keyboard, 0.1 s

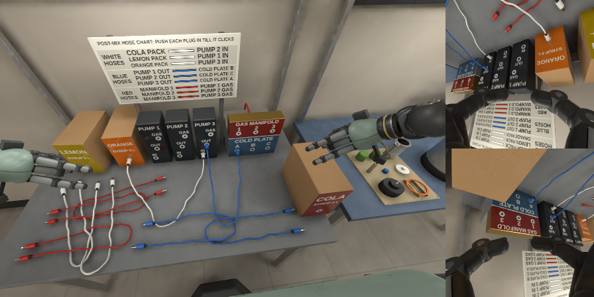R 331 406 406, -44 75 49, -74 1 -67, 25, tips 0 -22 129, 23 102 130, 0 21 130, -23 101 131. L -435 407 309, 32 74 59, -88 1 47, 26, tips 0 23 129, 23 -103 129, 0 -21 130, -23 -103 129. Base. Camera 738, 0 74 67, 100 -1 0

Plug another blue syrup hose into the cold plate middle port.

R> d1 L> d1 x1 B 1 -20 0.1
